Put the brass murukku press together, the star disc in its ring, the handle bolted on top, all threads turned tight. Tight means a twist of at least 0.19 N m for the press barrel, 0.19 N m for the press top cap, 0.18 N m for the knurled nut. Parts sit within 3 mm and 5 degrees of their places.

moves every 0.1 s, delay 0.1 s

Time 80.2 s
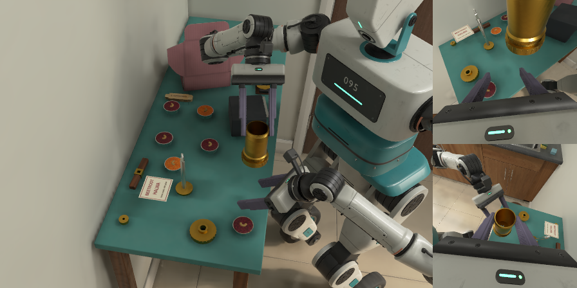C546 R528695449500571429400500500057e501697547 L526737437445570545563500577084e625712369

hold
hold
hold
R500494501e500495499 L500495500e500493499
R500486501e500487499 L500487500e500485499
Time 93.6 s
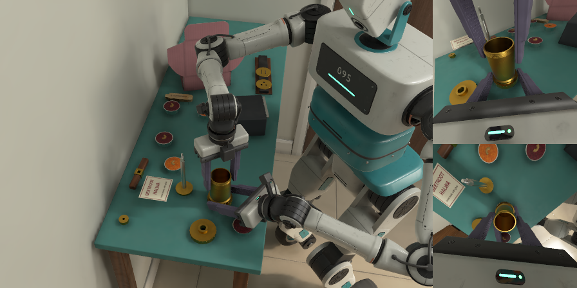C546 R506734444500600500584500555067e500680518 L505751445433550555564500577069e618719376

R500499500500447500500
R500500500500447500500
R500500500500446500500
R500500500500446500500
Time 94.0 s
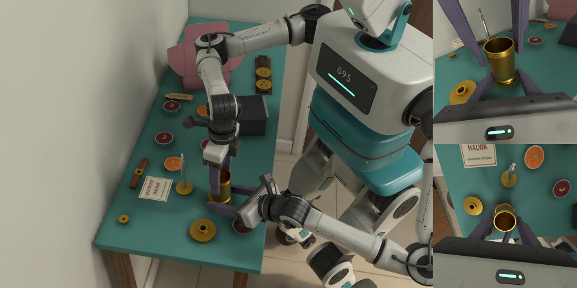C546 R506734444500600500528500596067e499679518 L505751445433550555564500577069e618719376

R500500500500446500500
R500499500499446500500
R500499500499446500500
R500500500500446500500
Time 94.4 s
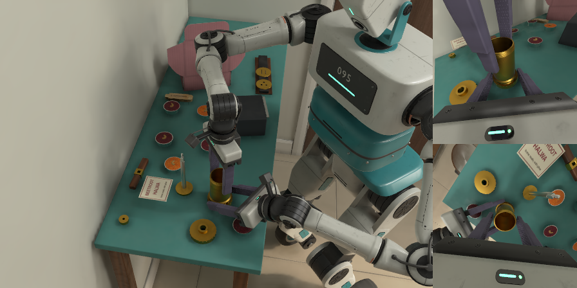C546 R506734444500600500441500581067e499676518 L505751445433550555564500577069e618719376

R500500500500446500500
R500500500500446500500
R499500500500446500500
R500500499500446500500
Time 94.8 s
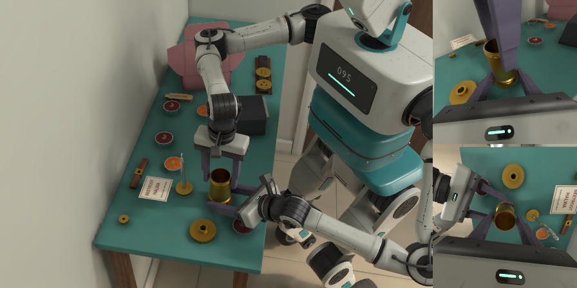C546 R506734444500600500401500512067e499675518 L505751445433550555564500577069e618719376

R500500500500446500500
R500500500500446500500
R500500500500446500500
R500500500500450500460
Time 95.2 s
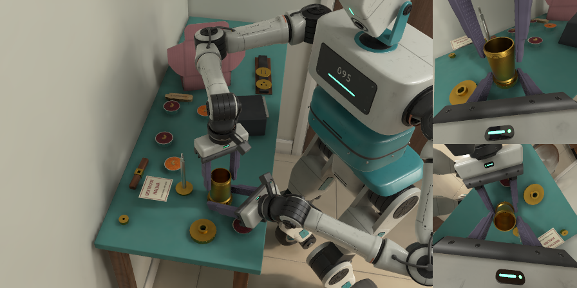C546 R506734444500600500423500436067e499674518 L505751445433550555564500577069e618719376

R500500500500466500460
R500500500500484500460
R500500500500497500460
R500500500500508500490
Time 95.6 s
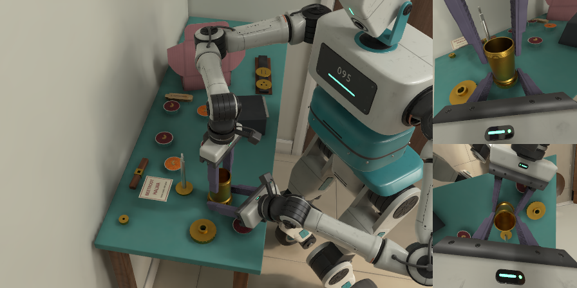C546 R506734444500600500448500415057e499674518 L505751445433550555564500577069e618719376

R500500500500527500490
R500500500500544500490
R500500500500551500500
R500500500500553500500
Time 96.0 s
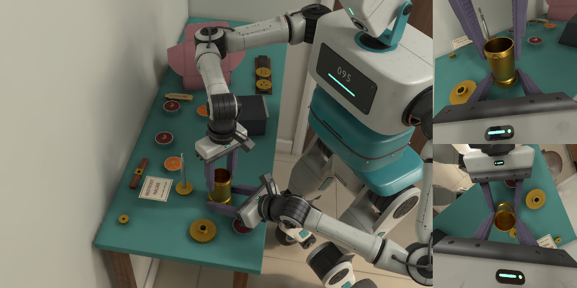C546 R506734444500600500415500448057e499674518 L505751445433550555564500577069e618719376

R500500500500553500500
R500500500500553500500
R500500500500553500500
R500500500500553500500
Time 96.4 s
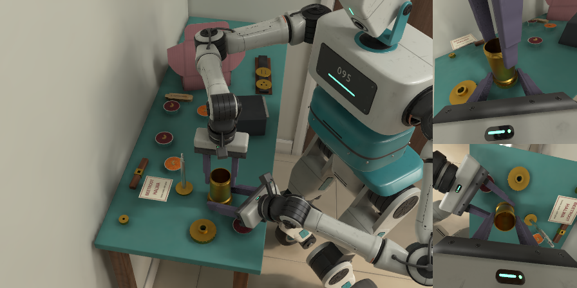C546 R506734444500600500406500535057e499675518 L505751445433550555564500577069e618719376

R500500500500553500500
R500500500500554500500
R500500500500554500500
R500500500500553500500
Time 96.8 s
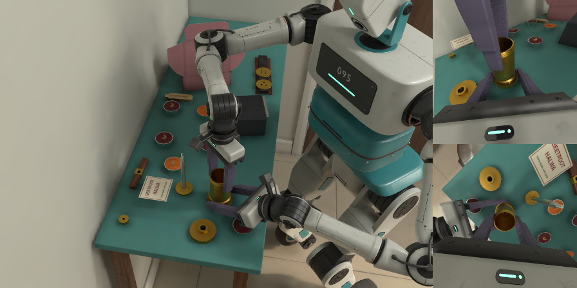C546 R506734444500600500460500592057e499676518 L505751445433550555564500577069e618719376

R500500500500553500500
R500500500500553500500
R500500500500553500500
R500500500500553500500
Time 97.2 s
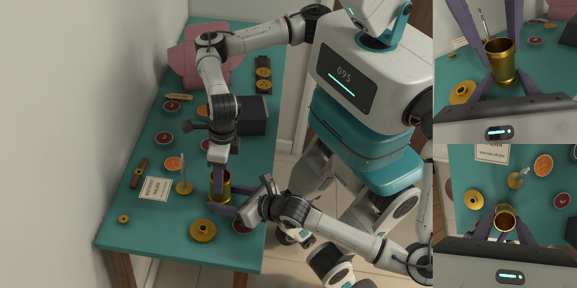C546 R506734444500600500538500592057e499678518 L505751445433550555564500577069e618719376

R500500500500553500500
R500500500500550500510
R500500500500534500500
R500500500500516500500
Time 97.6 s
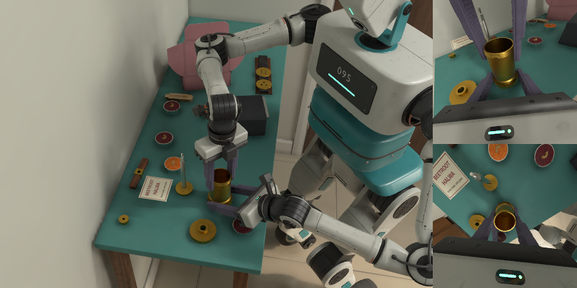C546 R506734444500600500588500548057e500679518 L505751445433550555564500577069e618719376

R500500500500506500500
hold
hold
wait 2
R500500500500477500500
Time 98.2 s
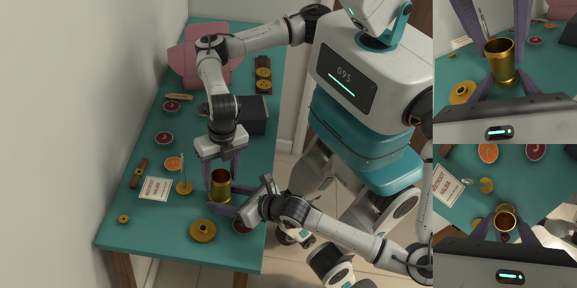C546 R506734444500600500590500543067e500679518 L505751445433550555564500577069e618719376

R500500500500454500500
R500500500500447500500
R500500500500446500500
R500500500500446500500
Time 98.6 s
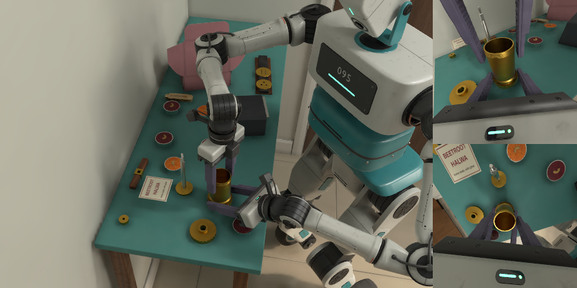C546 R506734444500600500556500583067e499678518 L505751445433550555564500577069e618719376

R500500500500446500500
R500500500500446500500
R500500500500446500500
R500500500500446500500
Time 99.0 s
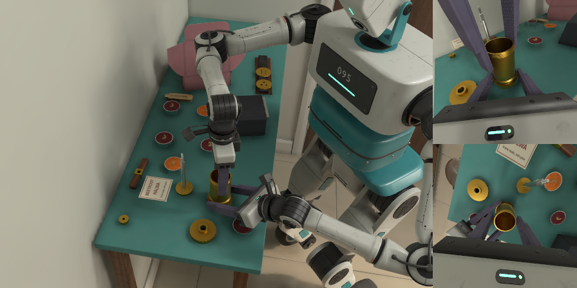C546 R506734444500600500477500597067e499677518 L505751445433550555564500577069e618719376

R500500500500446500500
R500500500499446500500
R500500500499446500500
R499500500500447500500
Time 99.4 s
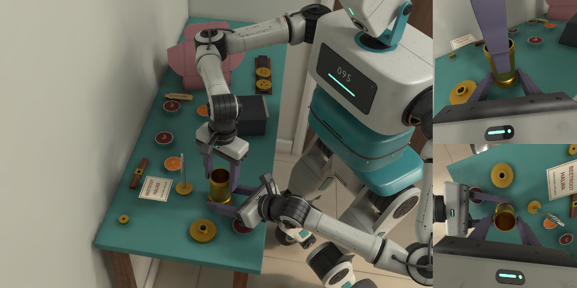C546 R506734444500600500413500550067e499675518 L505751445433550555564500577069e618719376

R500500500501447500500
R501500500500446500500
R500500500500446500500
R499500500500446500500
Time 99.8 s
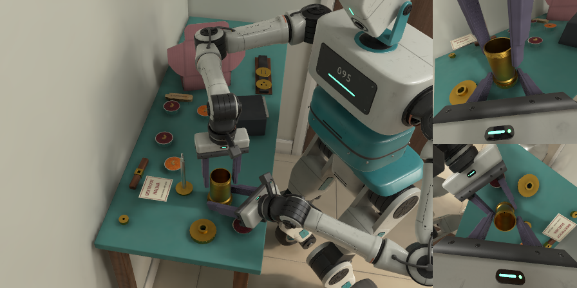C546 R506734444500600500407500462067e499674519 L505751445433550555564500577069e618719376

R500500499500449500460
R500500500500466500460
R500500500500484500460
R500500500500497500500
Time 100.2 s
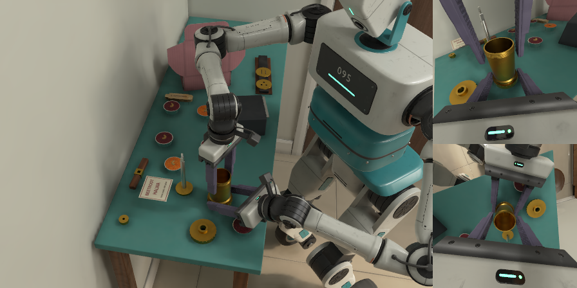C546 R506734444500600500446500416063e499673519 L505751445433550555564500577069e618719376

R500500500500508500460
R500500500500527500490
R500500500500544500490
R500500500500551500490
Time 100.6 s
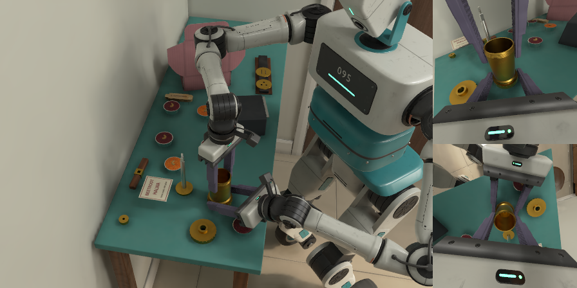C546 R506734444500600500426500432056e499674519 L505751445433550555564500577069e618719376

R500500500500553500500
R500500500500553500500
R500500500500553500500
R500500500500553500500
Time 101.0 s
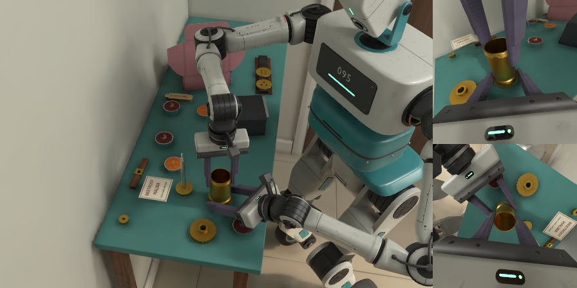C546 R506734444500600500400500495056e499674518 L505751445433550555564500577069e618719376

R500500500500553500500
R500500500500553500500
R500500500500554500500
R500500500500554500500
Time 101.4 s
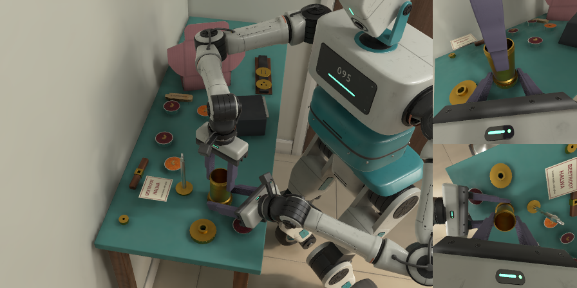C546 R506734444500600500434500575056e499676518 L505751445433550555564500577069e618719376

R500500500500553500500
R500500500500553500500
R500500500500553500500
R500500500499553500500
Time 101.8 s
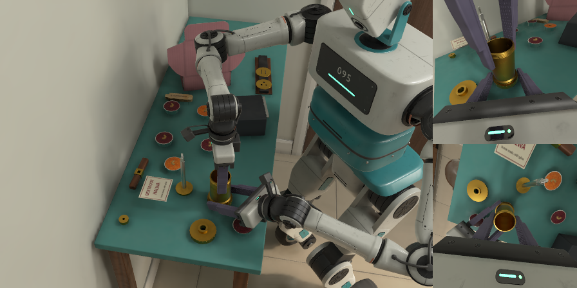C546 R506734444500600500509500600056e499677518 L505751445433550555564500577069e618719376

R500500500500553500500
R500500500500553500500
R500500500500550500511
R500500500500534500500
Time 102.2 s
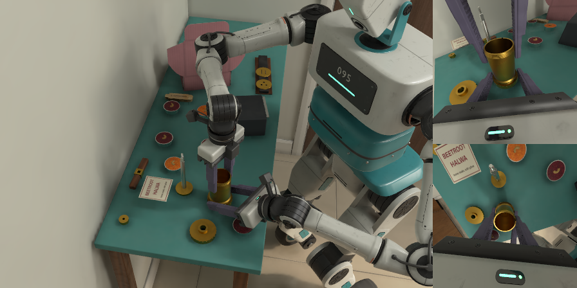C546 R506734444500600500577500563056e499679518 L505751445433550555564500577069e618719376

R500500500500516500500
R500500500500506500500
hold
hold
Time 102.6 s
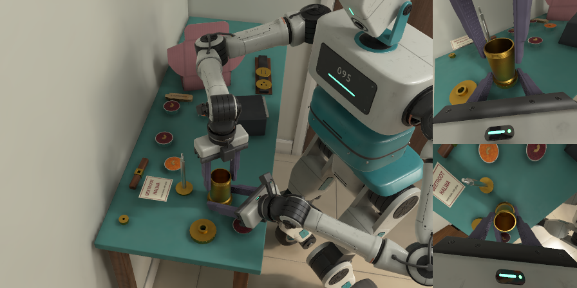C546 R506734444500600500590500543067e499679517 L505751445433550555564500577069e618719376

hold
hold
R500500500500477500500
R500500500500455500500
R500500500500447500500
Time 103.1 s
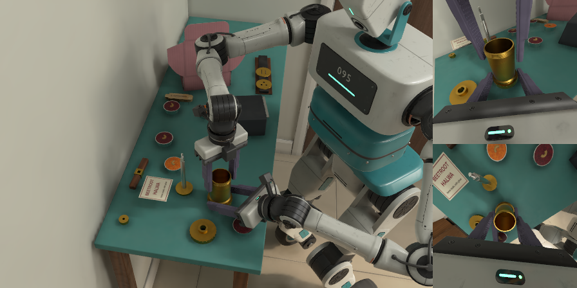C546 R506734444500600501578500563067e499679517 L505751445433550555564500577069e618719376

R500500500499447500500
R500499500499447500500
R500499500500447500500
R500500500500447500500
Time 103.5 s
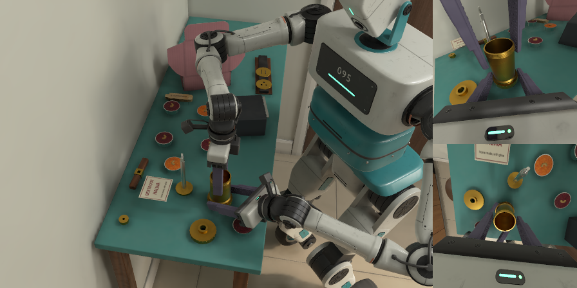C546 R506734444500600500499500600067e499677518 L505751445433550555564500577069e618719376

R500501500500447500500
R500500500500446500500
R500500499500446500500
R500500500500447500500
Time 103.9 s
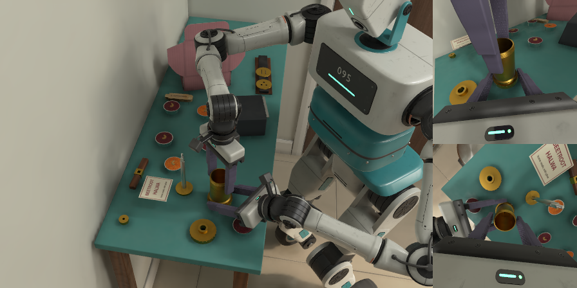C546 R506734444500600500427500568067e499675518 L505751445433550555564500577069e618719376

R500500500500447500500
R500500500500447500500
R500500500500447500500
R500500500500447500500
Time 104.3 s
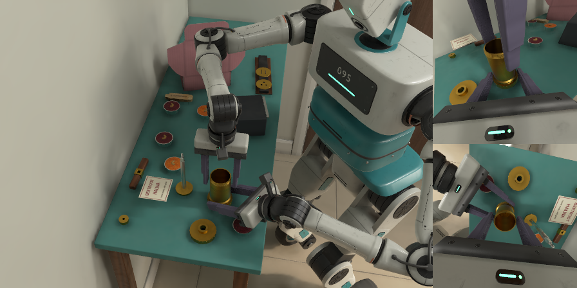C546 R506734444500600500400500495067e499674518 L505751445433550555564500577069e618719376

R500500500500447500500
R500500500500447499500
R500500500500446499500
R500500500500446500500
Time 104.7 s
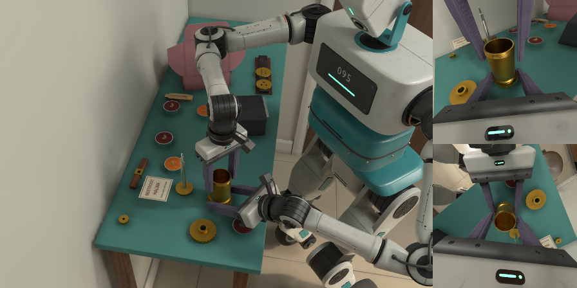C546 R506734444500600500427500432067e499674518 L505751445433550555564500577069e618719376

R500500500500447500500
R500500500500447500500
R500500500500447500500
R500500500500447500500
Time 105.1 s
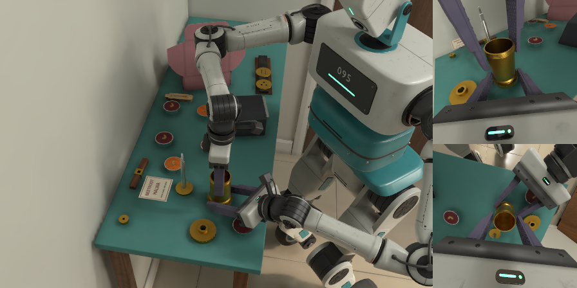C546 R506734444500600500509500400067e499673518 L505751445433550555564500577069e618719376

R500500500500447500500
R500500500500447500500
R500500500500446500500
R500500500500446500500
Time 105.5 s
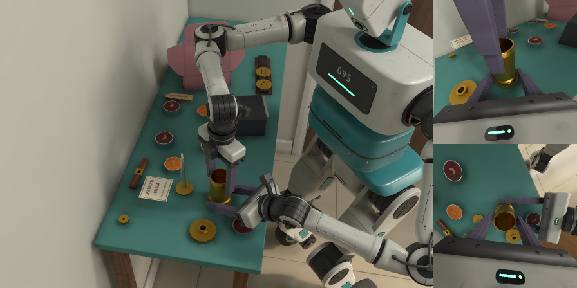C546 R506734444500600500578500438067e499672518 L505751445433550555564500577069e618719376

R500500500500450500460
R500500500500467500460
R500500500500485500460
R500500500500497500500
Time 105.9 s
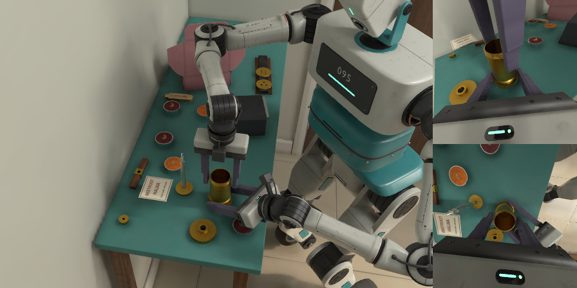C546 R506734444500600500599500484061e499672518 L505751445433550555564500577069e618719376

R500500500500507500460
R500500500500527500490
R500500500500546500490
R500500500500554500490
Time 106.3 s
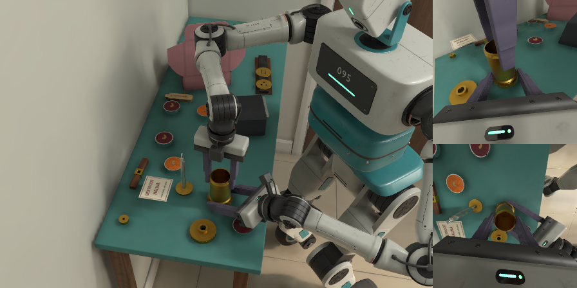C546 R506734444500600500586500449057e499672518 L505751445433550555564500577069e618719376

R500500500500555500500
R500500500500555500500
R500500500500554500500
R500500500500554500500
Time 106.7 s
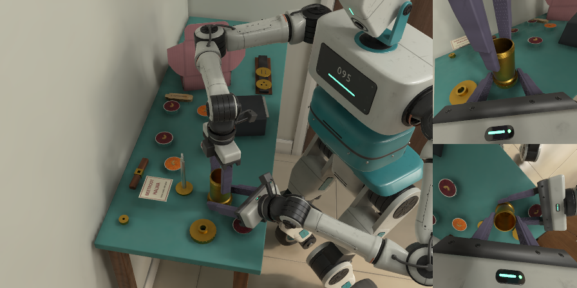C546 R506734444500600500521500402057e499673519 L505751445433550555564500577069e618719376

R500500500500553500500
R500500500500542500500
R500500500500528500500
R500500500500515500500
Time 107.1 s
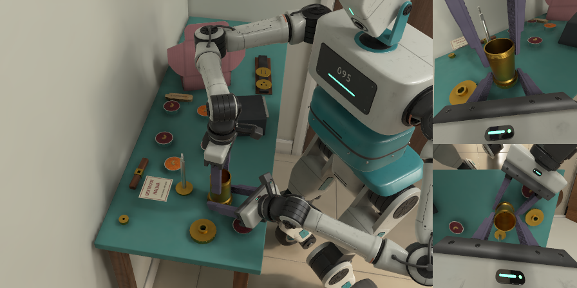C546 R506734444500600500461500408057e499673519 L505751445434550556564500576069e618719375

hold
R500500500500502500500
hold
R500500500500501500510 L500500500500499500515
hold
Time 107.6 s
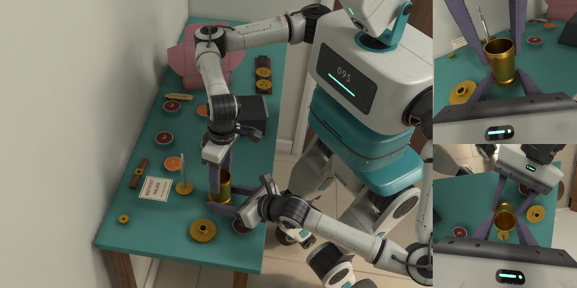C546 R506734444500600500457500410057e499673519 L505751445434550556565500576069e618719375

hold
hold
R500497500 L501499498
R500483500 L510492490
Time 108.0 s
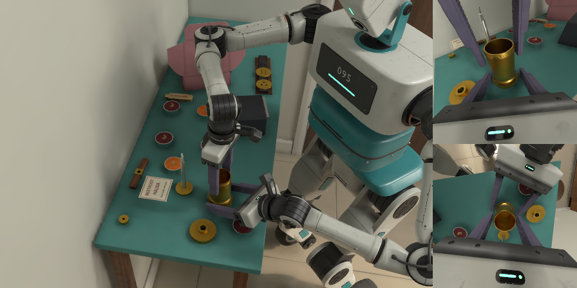C546 R506734444500600500456500410067e499673519 L505750445434550556564500577084e618719375

R501467500 L521483482
R501459504496500504500 L528475478498498497500
R501461512492500509500 L528471480496497494461
R502476527490500511500 L516463491494496491500
